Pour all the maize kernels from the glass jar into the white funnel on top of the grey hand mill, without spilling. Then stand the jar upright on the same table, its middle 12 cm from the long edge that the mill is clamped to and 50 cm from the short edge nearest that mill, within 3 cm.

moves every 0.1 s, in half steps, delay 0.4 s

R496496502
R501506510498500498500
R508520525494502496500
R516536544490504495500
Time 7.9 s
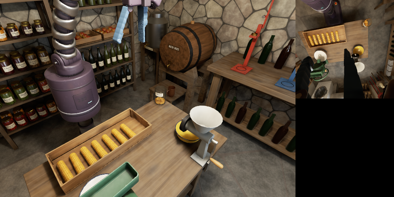C537 R493564438500600500574500567116e440489460

R523552560489504493500
R530564569487504489500
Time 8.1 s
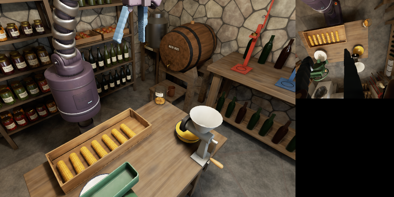C537 R493564438500600500574500567116e441489461

R530566573485504489500
R530566575485506489500
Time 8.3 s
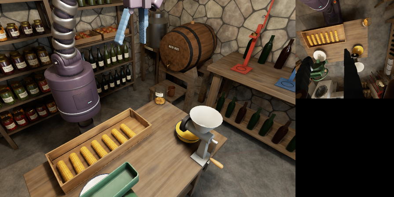C537 R494567441501600498575501566116e440489464

R534570575485506487500
R532570573485504487500
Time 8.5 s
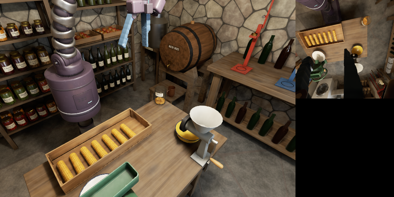C537 R497574448503600493576502565116e440490471

R530568573487504487500
R530568573487504487500
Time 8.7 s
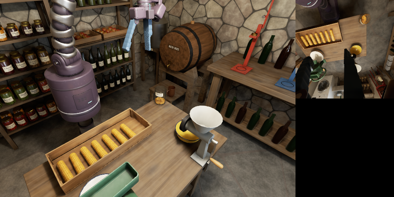C537 R501582456507599487577503564116e440492481

R530570573485504487500
R532572573485504487500
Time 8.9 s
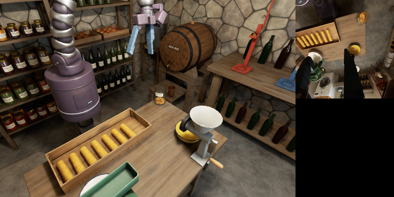C537 R505590464510598481579504562116e442496491

R530572571487504489500
R530574571489504489500
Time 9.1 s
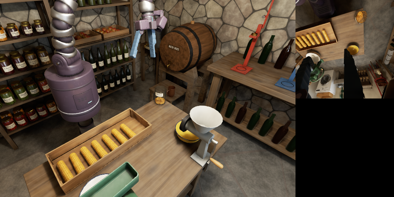C537 R507596470512597477580504560116e443501501

R530574569489504489500
R529574567487504487500
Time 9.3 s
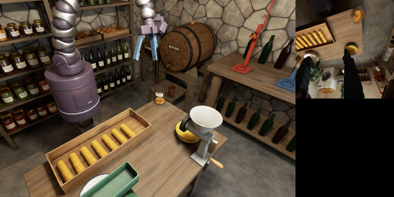C537 R511605478516594471581504559116e444507511

R528580569487504487500
R528580569489504489500e536568545
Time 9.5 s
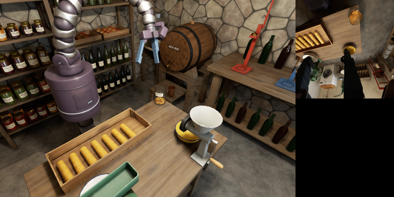C537 R515615488519591464582505556116e446515520

R529580565489504489500e549562538
R527580558489504491500e546576528
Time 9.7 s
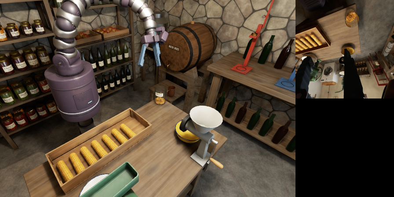C537 R518621493521589460583505555116e448524528

R524570550489502491500e539582519
R524568550491502489500e538578521
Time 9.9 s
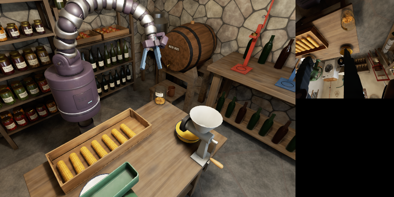C537 R521630500524585454585504553116e449535534

R520568544493502489500e542574526
R521570542493502491500e542578526
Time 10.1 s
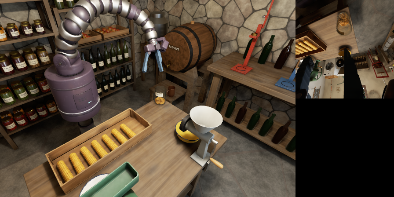C537 R525641509527581448586504550116e455542539

R521574536491504491500e544588532
R521580534489504489500e537600539
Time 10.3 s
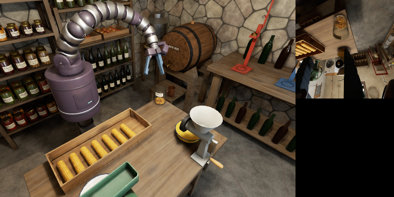C537 R528649514528578444587504549116e459551541

R516584525487502491500e529608541
R514580519489502491500
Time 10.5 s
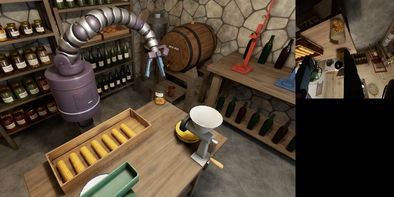C537 R530657519530575441588503548116e464559544

R509570507493502491500
R504552498
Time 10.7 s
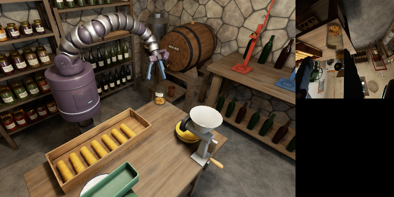C537 R533665523531571437589502546116e469568547

R500532494
R500510496
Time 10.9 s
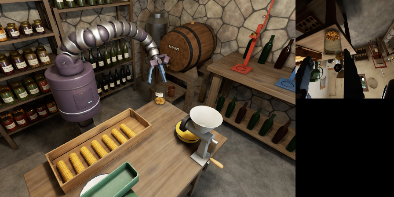C537 R535675526532567433590502544116e473581551

hold
hold
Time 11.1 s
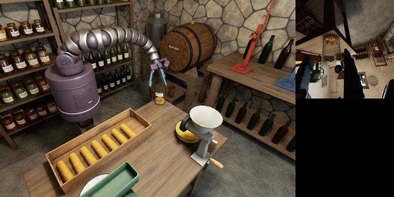C537 R536683526533564431590501543116e474592552

hold
hold
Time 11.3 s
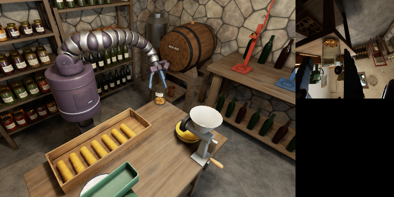C537 R536686525533564431590500544116e475596552

hold
R496494500
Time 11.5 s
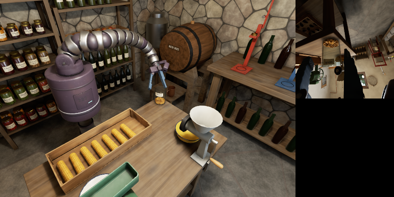C537 R536686525534564431590500544116e475596552

hold
R496494498
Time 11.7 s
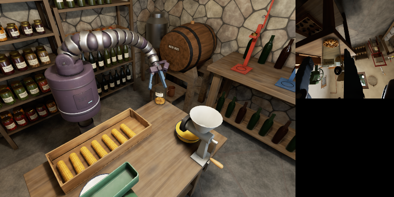C537 R536686525534564431590500544116e475596552

hold
R498496500
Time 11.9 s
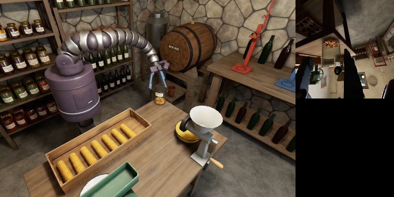C537 R536686525534565431590500544116e475596552

R498498500
R499504488
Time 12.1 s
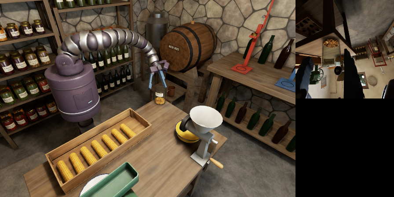C537 R536685525534565431590500544116e475595552

R502512472
R504524456498500500500
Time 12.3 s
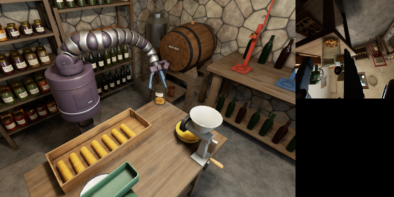C537 R536685525534565431590500544116e475595552

R505534444
R506534446
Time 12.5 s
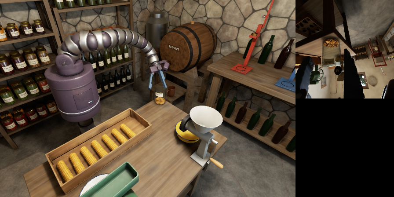C537 R536685525534565431590500544116e475595552

R506530454
R501522464
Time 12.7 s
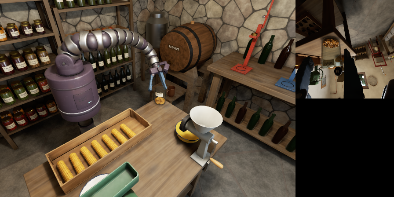C537 R537688521534564431590500544116e475596550

R500516476
R499506488
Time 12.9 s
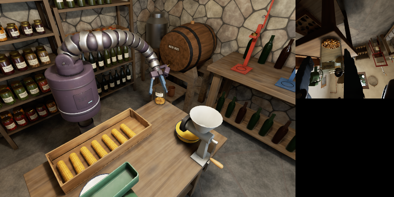C537 R537692515533564431590500544116e477598548

R498500496
hold
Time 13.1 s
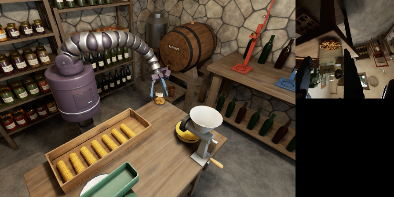C537 R538696510533564431590500544116e479600544

R498496502500500500460
R498496502500500500460
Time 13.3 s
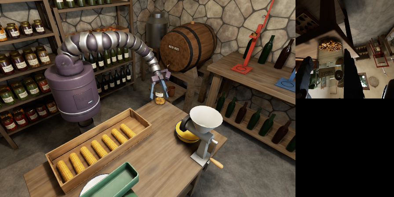C537 R538697508534564431590500544116e479601543

R498496502500500500460
R498498500500500500460
